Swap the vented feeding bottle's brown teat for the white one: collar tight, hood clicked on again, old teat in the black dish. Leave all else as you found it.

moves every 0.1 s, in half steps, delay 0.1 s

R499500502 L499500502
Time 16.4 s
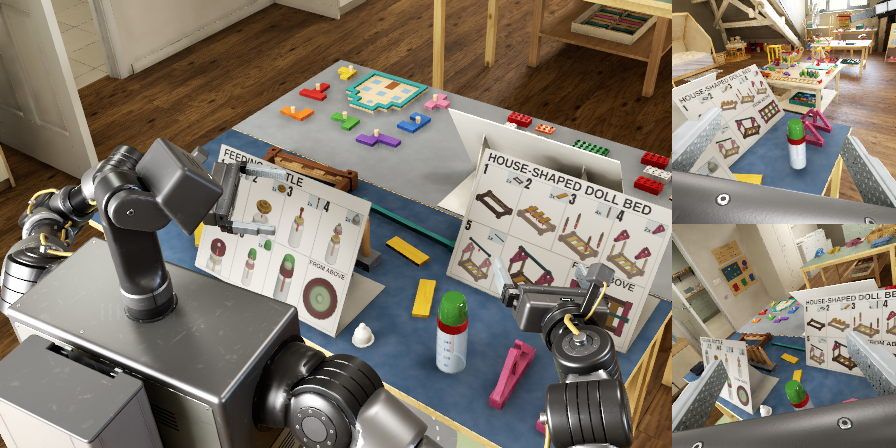C538 R557688459496515599598518501110e556729357 L459704527598514488484532406110e342727555

R497494500 L499494502
R502484497e498484499 L503484500e502484501
R504468498e498468499 L504468498e501468498
R501452498e500452500 L501452498e500452500
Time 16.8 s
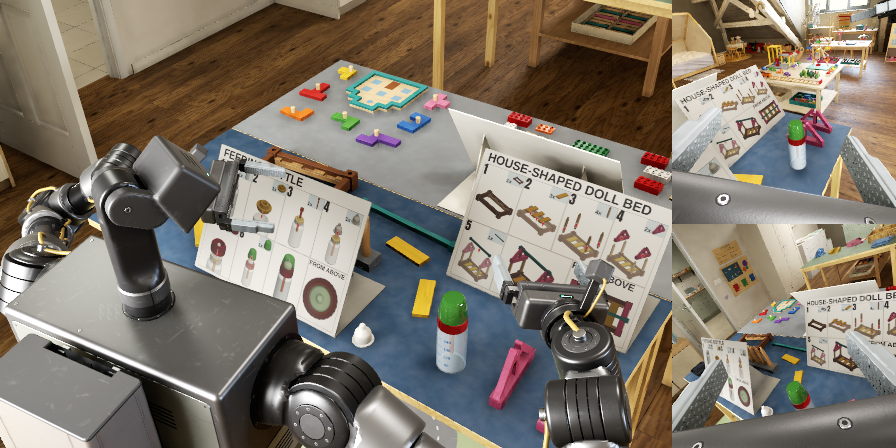C538 R557685459496515599598518501110e556728357 L459701528598514488484532406110e342725555

R496442499e504444501 L497442500e502444504
R496442502e504444501 L496444502e502446504
R499448502e504448501 L499450502e502450501
R502458501e500456500 L500458500e498456499
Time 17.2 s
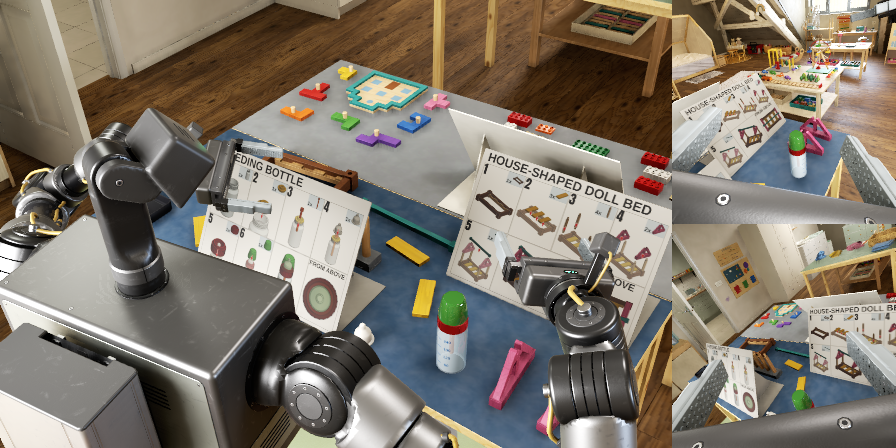C538 R557674459496515599598518501110e556718357 L459690527598514488484532406110e343715556

R500458500e500458500 L500456500e500456500
R499458502e500458500 L499458502e498458499
R495458504e499460502 L496460502e498460499
R494468505e494468498 L494470505e495468494
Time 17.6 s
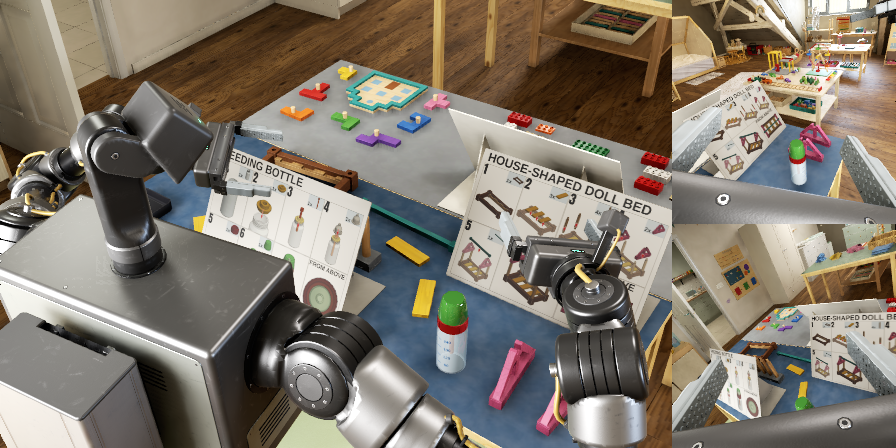C538 R558666458497515599598518501110e556708357 L460682527598514488484532407110e343706556

Le499482494
hold
R499500502
hold
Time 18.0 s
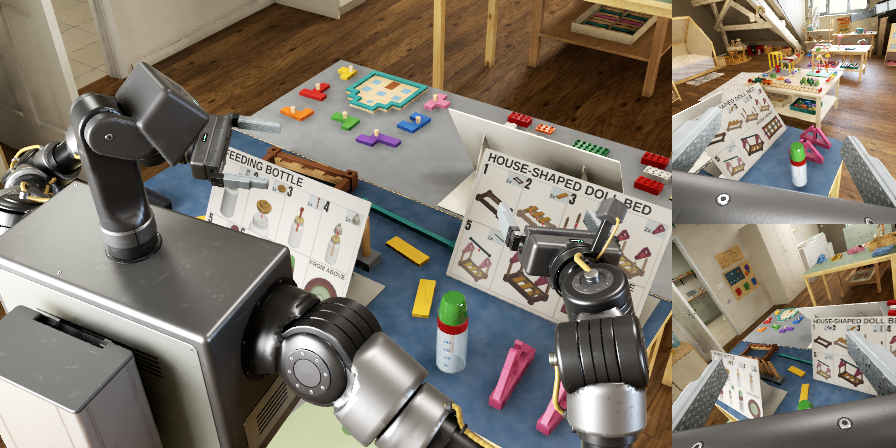C538 R557663459496515599598518501110e555704357 L459679527598514488484532406110e341702555

hold
hold
B501500497
B502500486
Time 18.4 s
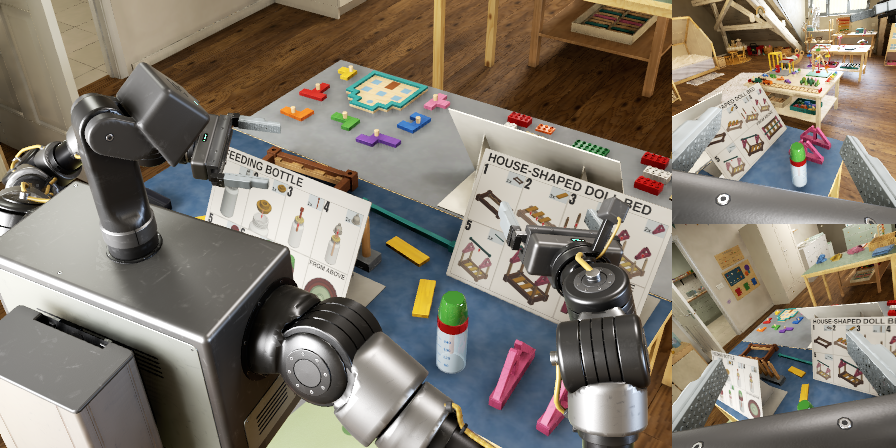C538 R557663459496515599598518501110e556704357 L459679527598514488484532406110e342702555

B505500470
L499502502 B507500454
R495502506 B509500442
B509499434
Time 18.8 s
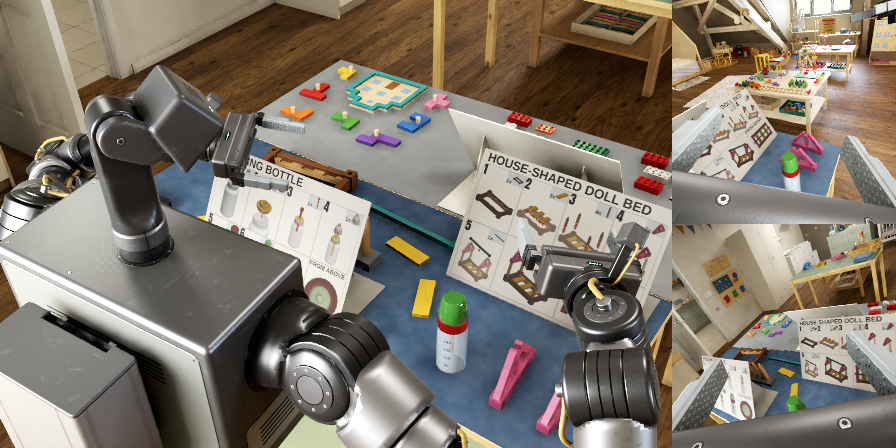C538 R563663445506514599598518491110e552703348 L472678523597515479475532409110e351702561

B510499429
R481492509 L484502508 B510499428
B510499430
B509499436
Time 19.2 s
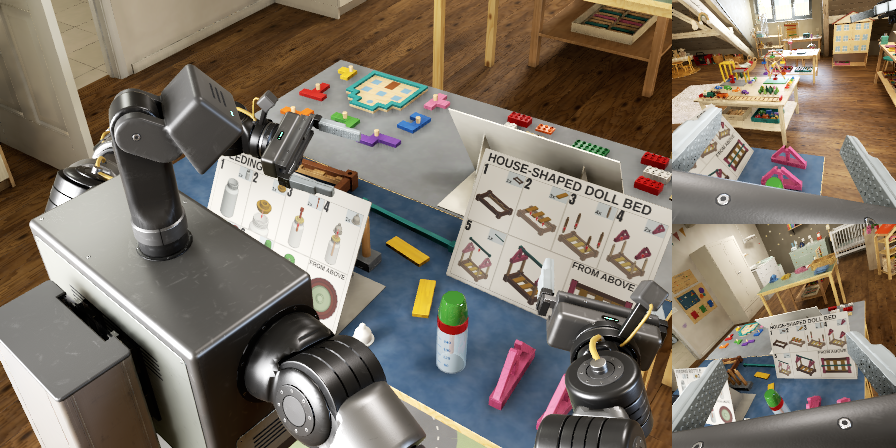C538 R565662421526515595594517472110e538702327 L492678516590514459457532416110e379703575

L505506504 B508499448
L501506508 B506499462
R495496511 B503500478
L490502510
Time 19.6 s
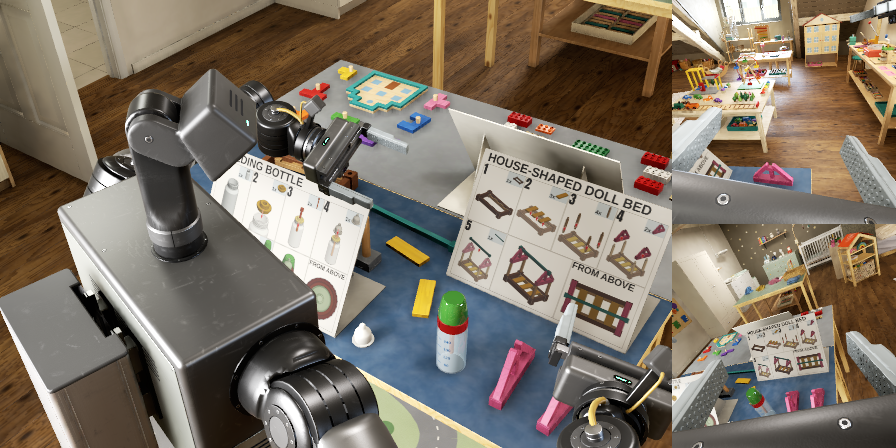C538 R566663402539514591589518459110e523702312 L508678506584515447446532422110e405703582

R494496508 L491502509
hold
hold
hold
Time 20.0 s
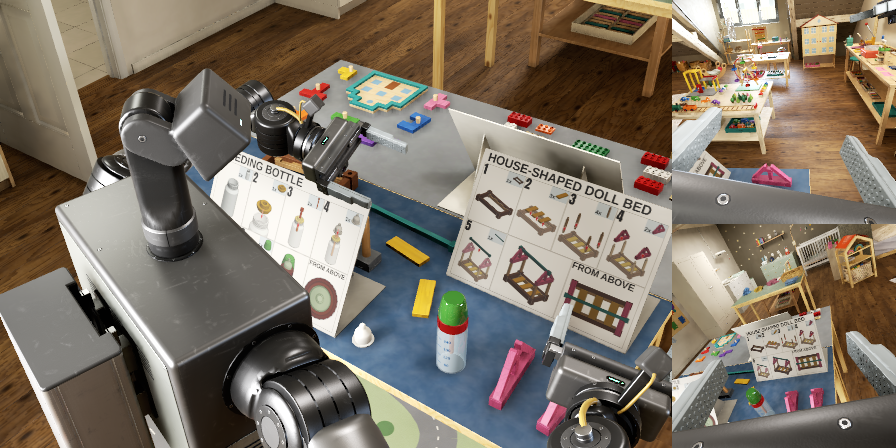C538 R565663402539514591589518458110e521702310 L507678506583514447445532423110e407702583

hold
R495498506
hold
hold
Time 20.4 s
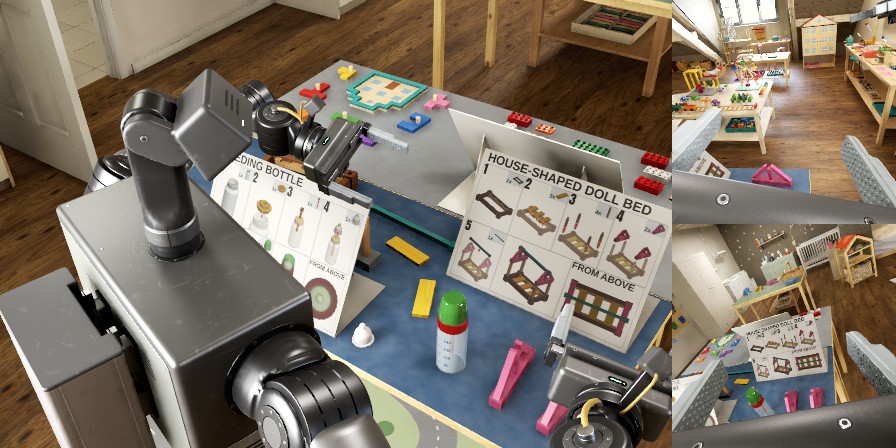C538 R565663402539514591589518458110e521702311 L507678506583514447445532423110e407702583

hold
R512520511498498499500 L512514511501496506500
R527540520500496497500 L525528520501490513500
R547564534498496496500 L543544529499482522500
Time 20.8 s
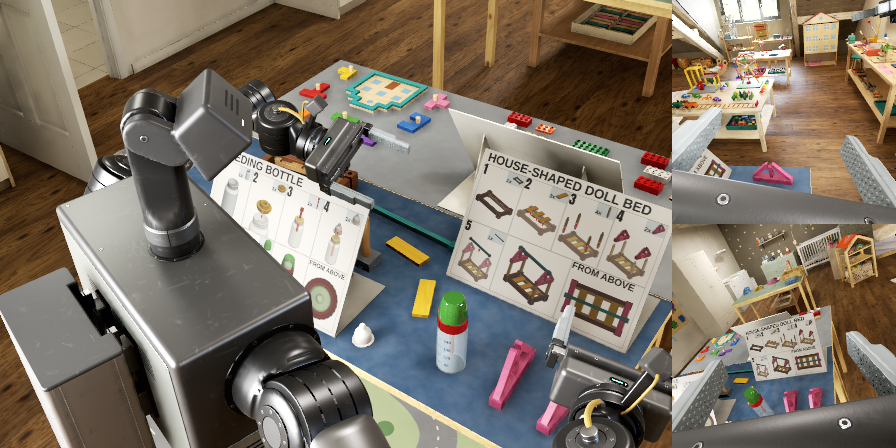C538 R567665403539515591590517459110e521702311 L508679507584517448446531422110e407702583

R558580542498494496500 L556556536497478528500
R557592551495494496500 L560562536498476530500
R549598555497496498500 L556566536498474530500
R534598562498496496500 L548566533498474530500
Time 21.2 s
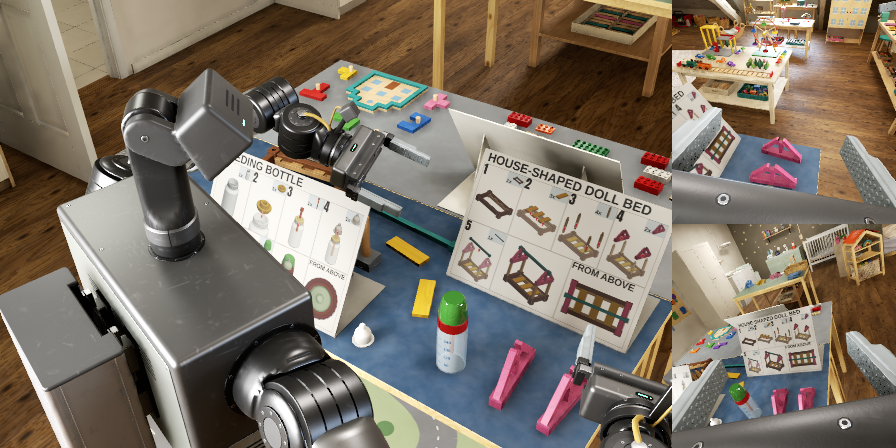C538 R577681411535515592592514463110e521709314 L519690513586532461453521414110e416700582

R525598568498496496500 L543568529498474530500
R515598571498496496500 L538566525498474530500
R509598573497498498500 L535568520499474532500
R499598576497498498500 L528568516499476532500e600444474
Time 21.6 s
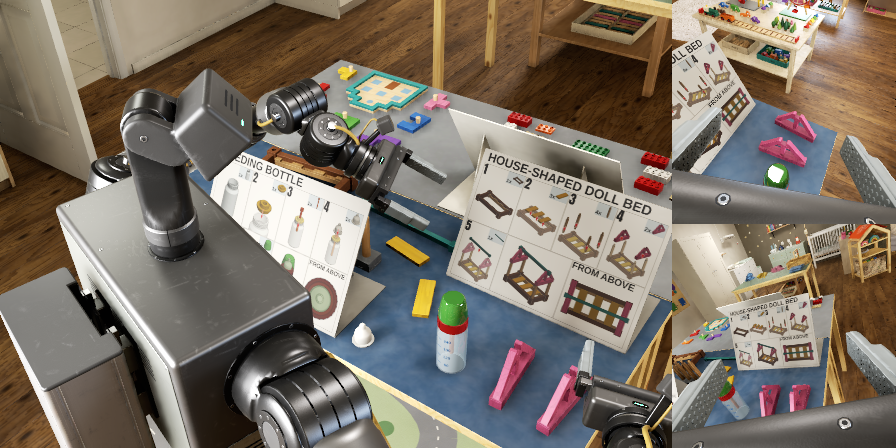C538 R582700423533516593593511465110e523717320 L528702518584549475466511406110e428696580

R492596579497498498500 L525568510499476532500e598428475
R485594578500496497500 L519568509498474530500e594420472
R477592580500496497500 L514568505498474530500e596422466
R471590580 L507568500498476530500e596430456
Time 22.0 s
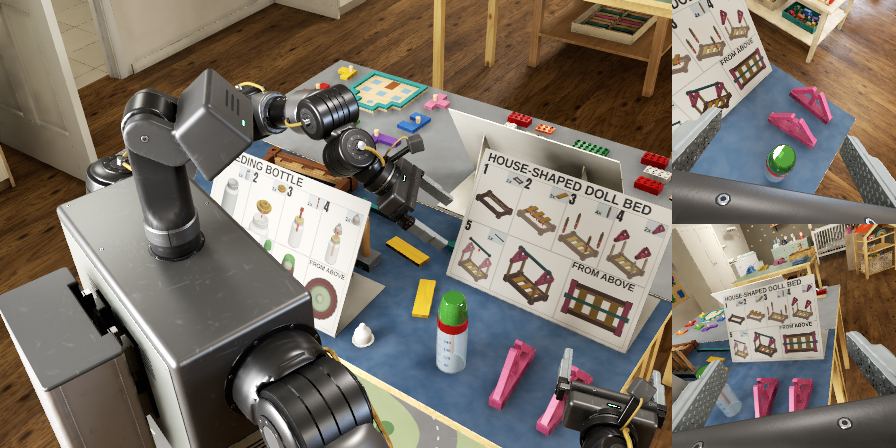C538 R581719438531516594594509467110e522731331 L533716519574566488482504402110e440686578

R467586580497498498500 L502566494499476532500e603436444
R459584579497498498500 L495564489499476532500e602438438
R454582580497496498500 L493562485498474530500e601442433
R449580579498496499500 L489558482498474530500e599448426
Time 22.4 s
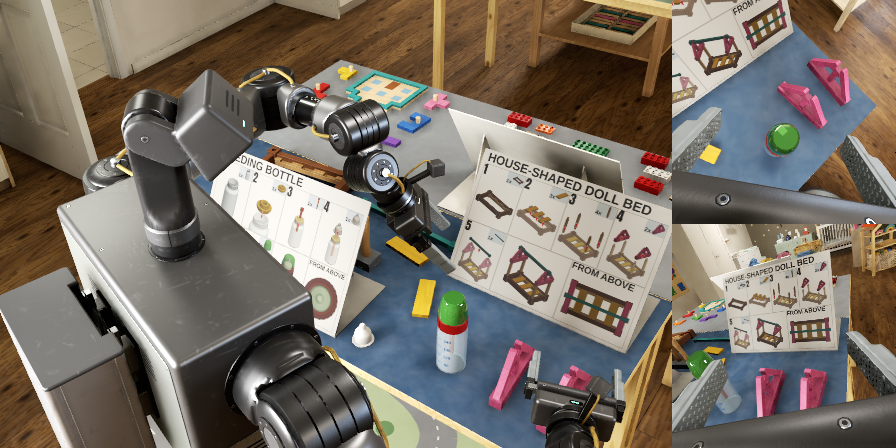C538 R574736454530517594595507469110e516744345 L533729517559580499498500400110e453675573

R445576579498496499500 L484554481498476530500e591456423
R439572577497498498500 L485542484498482523500e575462431
R433572578497498498500 L488532489498488516500e560474442
R429566577498496496500 L494516495499494509500
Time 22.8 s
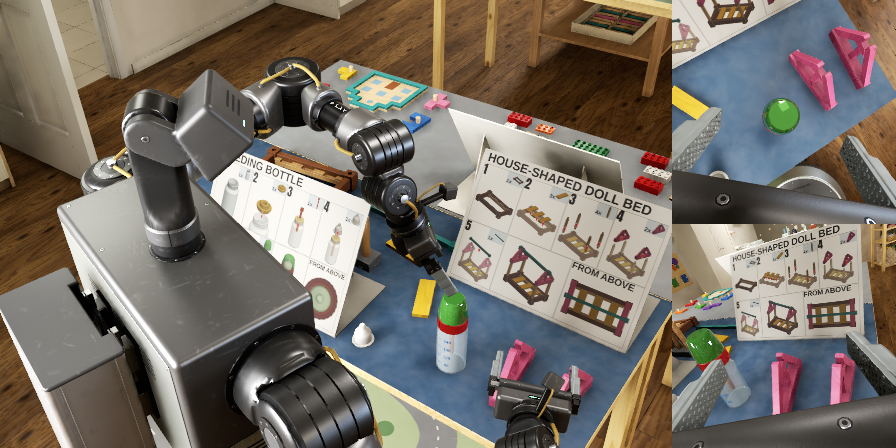C538 R563751469528518595596505471110e506755358 L531738513544590506513500401110e464668564

R426564577
R426562575497496498500
R423560572497496498500 L498502503500500500500
R421556568498496496500e445516534
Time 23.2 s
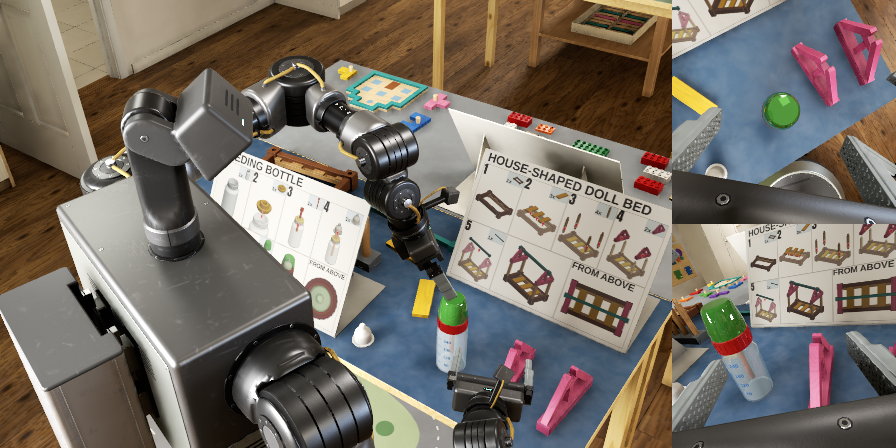C538 R548763484525518595597503474110e494761369 L530739513541591506515500401110e467666562

R420554565498496496500e444512533
R436542554e462506522 L499502502
R455530539498498499500e488500503
R477516521e505500489
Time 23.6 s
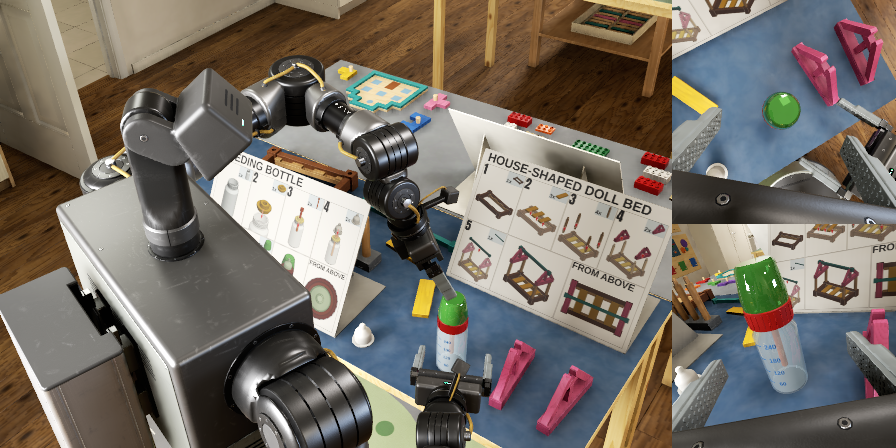C538 R534773496523519595597500476110e482764379 L530739513541591506515500401110e467666562

R492508507
hold
hold
hold
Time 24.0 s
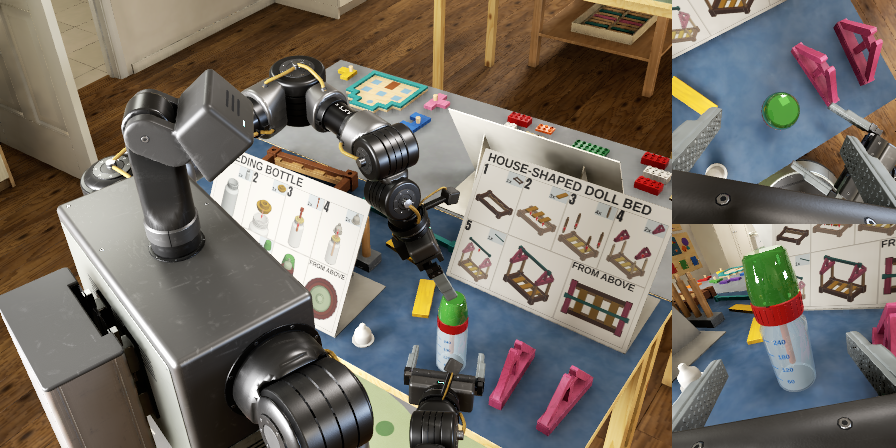C538 R532774497523519596597500477110e482764380 L530739513541591506515500401110e467666562

hold
hold
R499504504 L499506504
L499508504
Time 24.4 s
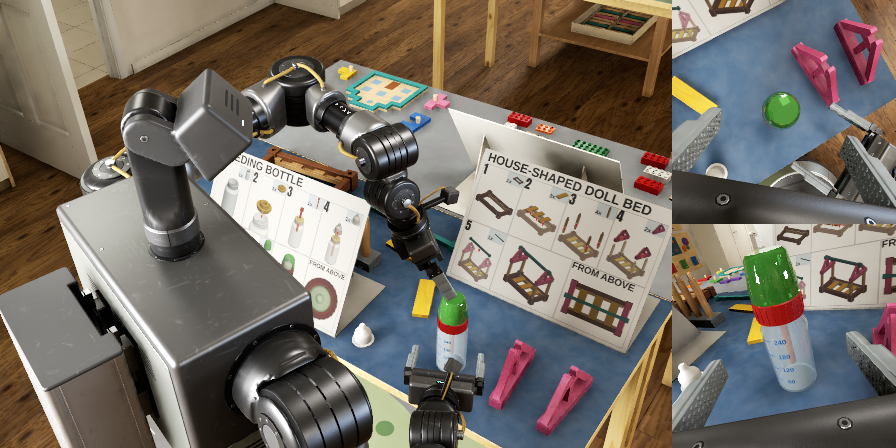C538 R532774497523519596597500477110e482764380 L530739513541591506515500401110e467666562

hold
hold
hold
R503512520500500500478e526496492 L505518504500500500472e530492470
R509522539e545496503 L509540504e532496466
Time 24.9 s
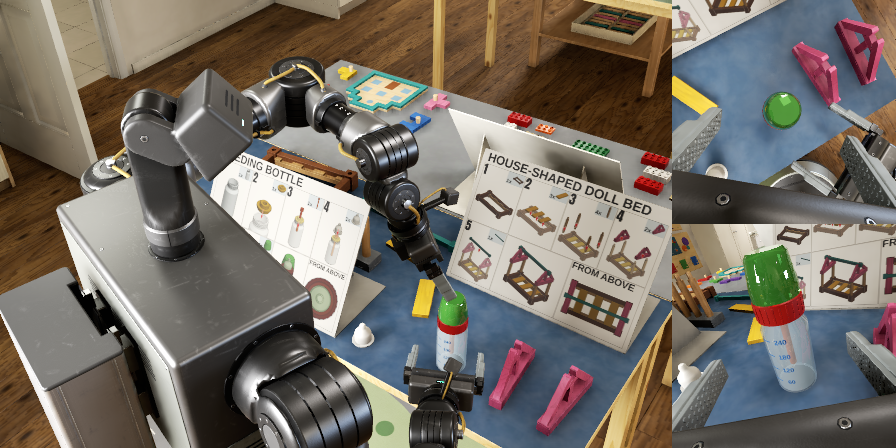C538 R532774498523519596597500477110e482764380 L530740513541591506515500401110e467667562

R515530558e561494518 L517566507e536518464
R518534567e566492528 L522580506
R517530569e564488532 L525580506
R514522559e556488528 L522568506
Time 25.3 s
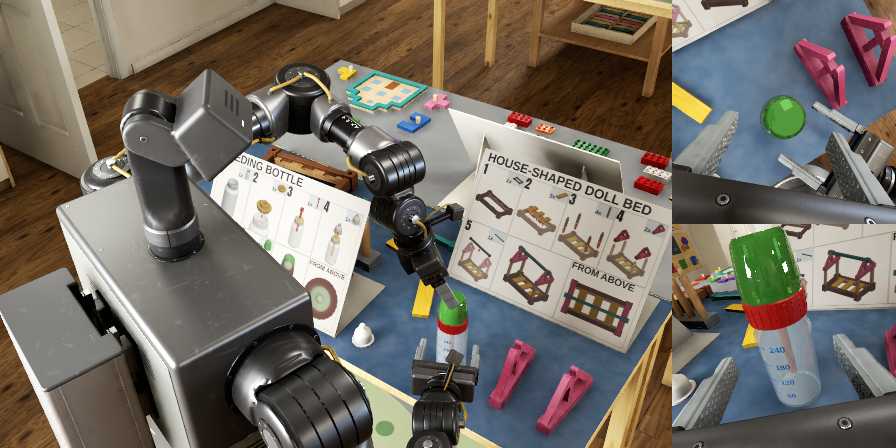C538 R535779508523519596597500477088e491763386 L533751513541591507515500401082e468671560

R512514548e547488520 L516552505
R508512540e542490513 L513540502
R504508525 L508522503
L502510504
